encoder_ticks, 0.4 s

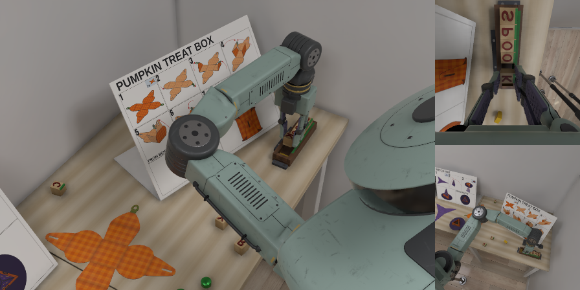R joints -16 105 86 97 74 92 -15, 655 -286 64, 0 0 -100, -92 -39 0, 27. Torso joints 571. Base. Camera -75 479 1021, 58 -43 -69, -59 -80 0
1861,3246,3024,3153,2893,3098,1881,27,571,0,0,2048

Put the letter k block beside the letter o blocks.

1859,3243,3026,3156,2894,3095,1884,22,571,0,0,2048
